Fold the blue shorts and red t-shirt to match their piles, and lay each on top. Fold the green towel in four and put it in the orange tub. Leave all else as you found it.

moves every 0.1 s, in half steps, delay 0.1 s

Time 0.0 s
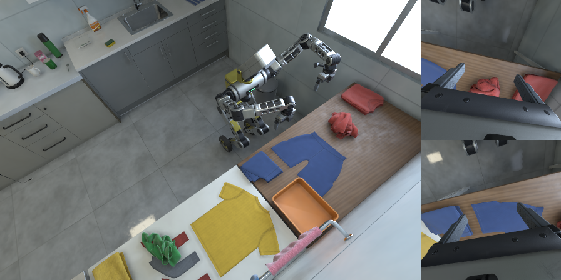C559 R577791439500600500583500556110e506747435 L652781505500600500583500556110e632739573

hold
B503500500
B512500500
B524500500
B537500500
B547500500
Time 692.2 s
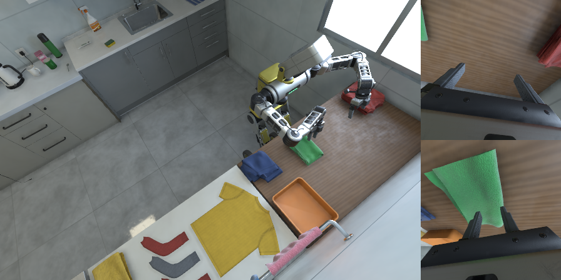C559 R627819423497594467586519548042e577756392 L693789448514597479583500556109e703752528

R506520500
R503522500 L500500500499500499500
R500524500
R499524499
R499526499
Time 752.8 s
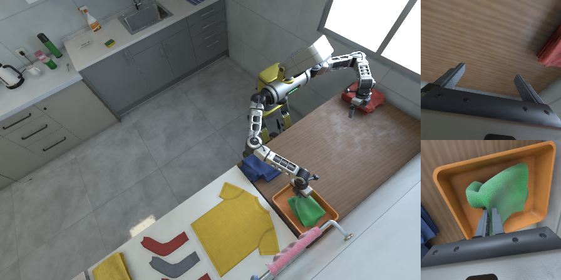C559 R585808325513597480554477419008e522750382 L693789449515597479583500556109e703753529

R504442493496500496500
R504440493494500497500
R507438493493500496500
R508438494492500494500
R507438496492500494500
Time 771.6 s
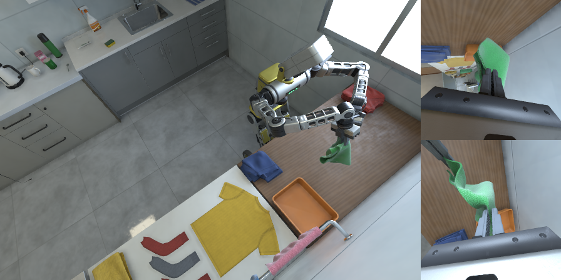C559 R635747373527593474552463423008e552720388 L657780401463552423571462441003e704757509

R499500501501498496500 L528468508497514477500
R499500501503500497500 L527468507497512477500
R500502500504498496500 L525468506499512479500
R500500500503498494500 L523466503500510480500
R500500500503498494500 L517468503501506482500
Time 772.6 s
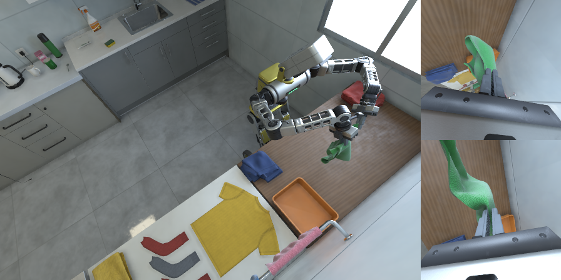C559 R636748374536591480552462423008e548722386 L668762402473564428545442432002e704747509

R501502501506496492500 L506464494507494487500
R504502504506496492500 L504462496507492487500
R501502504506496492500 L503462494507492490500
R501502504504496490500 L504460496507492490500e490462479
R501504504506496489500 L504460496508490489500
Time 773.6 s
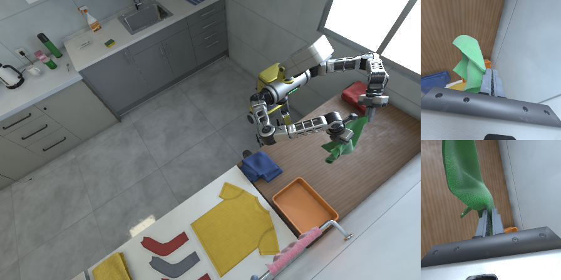C559 R637749376553584492551461424008e541730383 L670740400497577437545444430002e699729495

R501502504506496489500 L503460497508490492500
R501502507506496489500 L501462496508490492500
R501502504506496492500 L501464496507492493500
L500478497504496496500
R501500501
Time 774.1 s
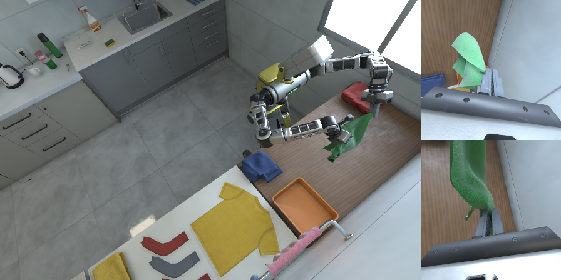C559 R637750377560580498551460424008e537734382 L670731399507581442547446430002e693720489

hold
hold
hold
hold
R499500501501498496500 L501486499503498497500
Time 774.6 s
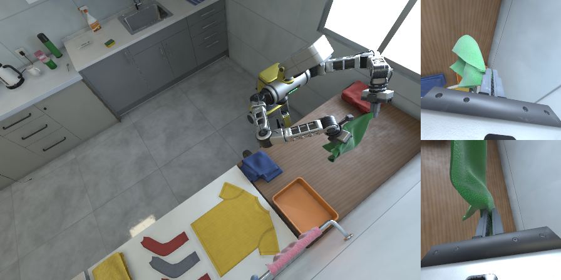C559 R637750377560580499551460424008e537734382 L670730399508582443547446430002e692719488

R500500503503496492510 L500472497507494493500
R500502503504494490500 L497464494507494493500e472464483
R499502501504494490514 L499466496507494493500
R499500501503496492500 L501468496506494494500
R496500501503496492521 L500468494506496494500
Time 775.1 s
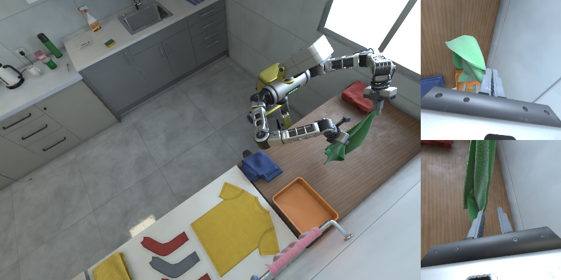C559 R637750378565576503551458425029e535737381 L670724398514584448548448429002e687713485

R496500501504496493500 L499468496506496494500
R494500500504496493510 L499470496506496494500
R494500500504496493500 L499474496504496496500
R493500499504498493503 L499478499506496497500
R492498500507500493500 L499480499
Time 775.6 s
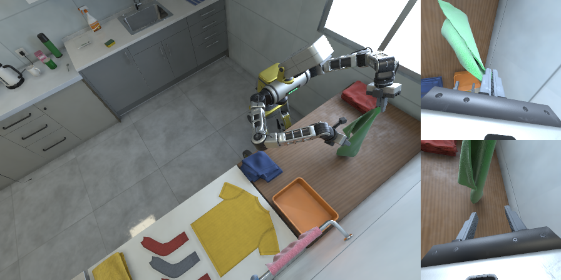C559 R636750378571570508551457425063e531740381 L670715397520586453548450428002e680707480

R487498501510504493500e479504501 L499482499503498497500
R482496501513510493500 L499484499503498497500
R477496500516514493503 L497484500503498497500
R472496500518516493500 L497484500503498497500
R467496499521518493500 L499484499504498499500
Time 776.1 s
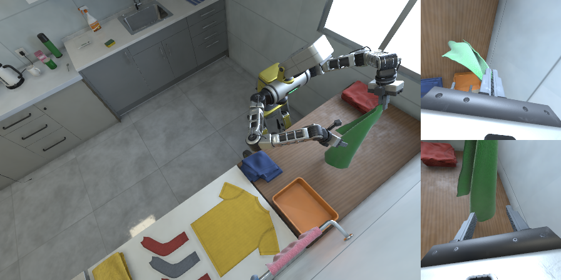C559 R631749378576564510542463417066e524742382 L669710397523587456549451428002e675704477

R465496499521522493500 L499486499
R465494499521524493503 L499488499503500497500
R465494499523524494500 L500488500503498497500
R465494499523524494500 L497488500
R466494497521522496500 L499488499501498499500
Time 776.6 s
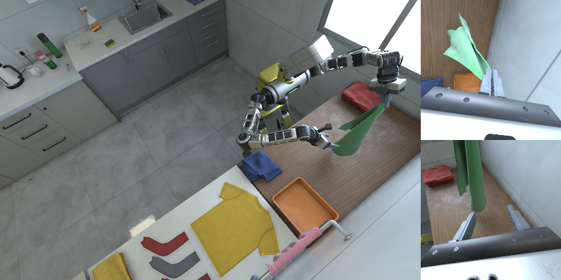C559 R621748378582557505521480404069e512744385 L669707396525588459549452427002e671702475

R467496499521520496500 L499490499
R470496499518520496500 L500492500503500500500
R475496500516518496500 L500492500503500500500
R479496499513514496500 L497494500501500499500
R484498499511510497500 L500494500
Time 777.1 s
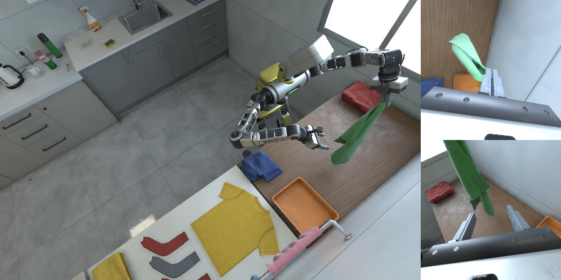C559 R613747377585553499502496400069e502745389 L669704396526588461549453427002e667700473

R492500500
hold
R500500500500500500500
hold
hold
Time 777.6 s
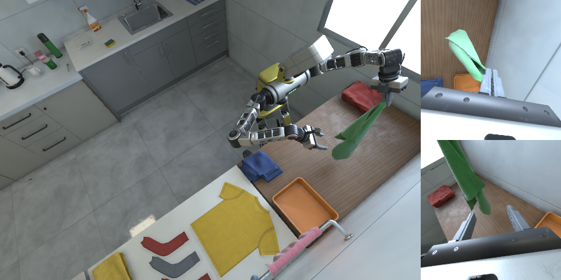C559 R612747377585553499498500400069e500745390 L669704396526588461549453427002e666700473

hold
hold
hold
hold
hold
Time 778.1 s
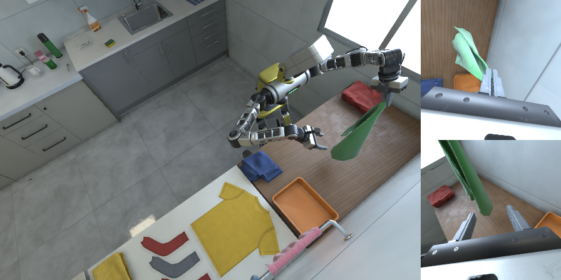C559 R612747377585553499498500400069e500745390 L669704396526588461549453427002e666700473

hold
hold
hold
hold
hold
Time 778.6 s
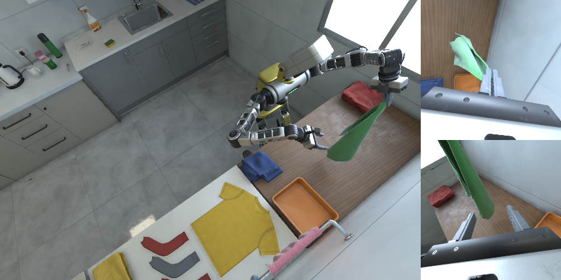C559 R612747377585553499498500400069e500745390 L669704396526588461549453427002e666700473

hold
hold
hold
hold
hold
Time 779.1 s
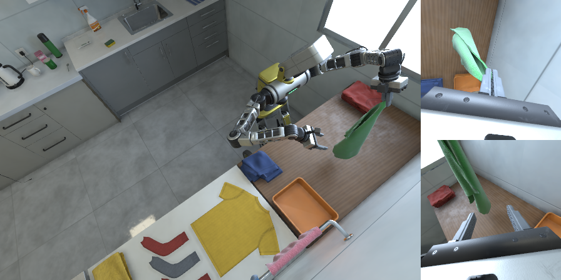C559 R612747377585553499498500400069e500745390 L669704396526588461549453427002e666700473

hold
hold
hold
hold
hold
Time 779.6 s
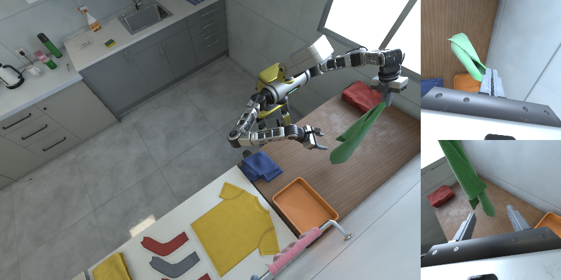C559 R612747377585553499498500400069e500745390 L669704396526588461549453427002e666700473

hold
hold
hold
hold
hold
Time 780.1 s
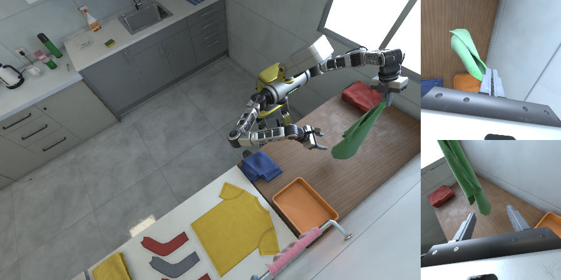C559 R612747377585553499498500400069e500745390 L669704396526588461549453427002e666700473

hold
hold
hold
hold
hold
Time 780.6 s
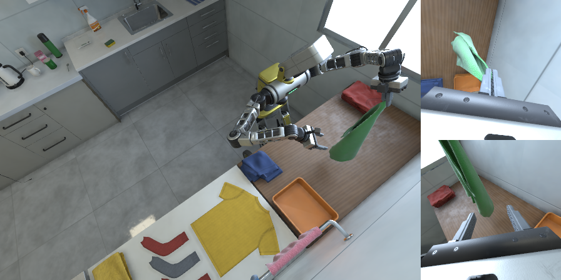C559 R612747377585553499498500400069e500745390 L669704396526588461549453427002e666700473

hold
hold
hold
hold
hold
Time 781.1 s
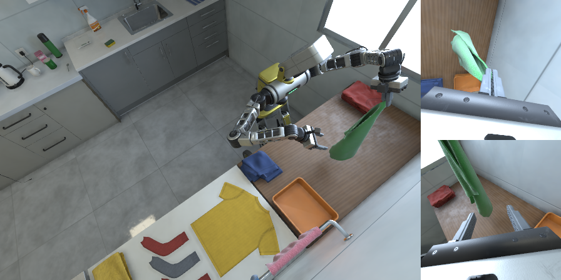C559 R612747377585553499498500400069e500745390 L669704396526588461549453427002e666700473

hold
hold
hold
hold
hold
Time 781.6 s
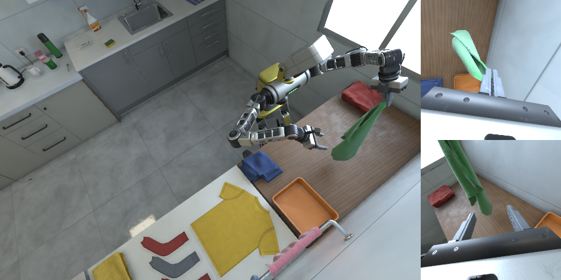C559 R612747377585553499498500400069e500745390 L669704396526588461549453427002e666700473

hold
hold
hold
hold
hold
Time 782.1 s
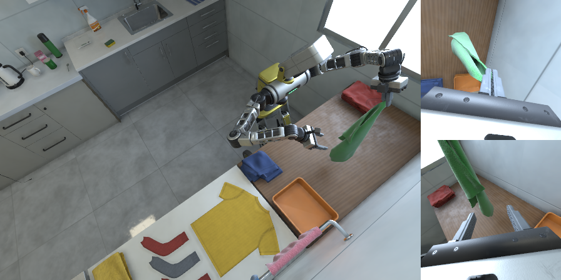C559 R612747377585553499498500400069e500745390 L669704396526588461549453427002e666700473

hold
hold
hold
hold
hold
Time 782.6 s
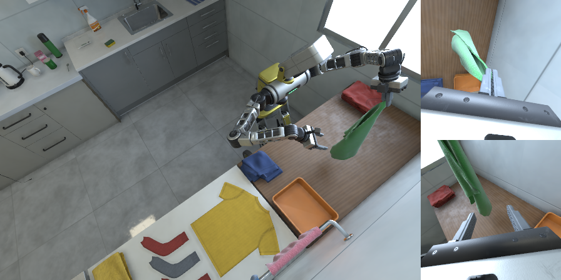C559 R612747377585553499498500400069e500745390 L669704396526588461549453427002e666700473

hold
hold
hold
hold
hold
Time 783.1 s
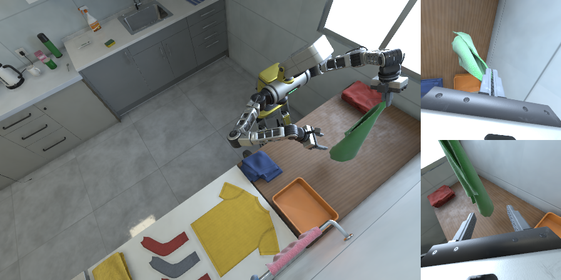C559 R612747377585553499498500400069e500745390 L669704396526588461549453427002e666700473

hold
hold
hold
hold
hold
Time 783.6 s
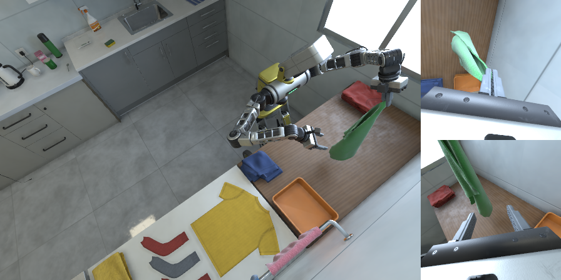C559 R612747377585553499498500400069e500745390 L669704396526588461549453427002e666700473

hold
hold
hold
hold
hold
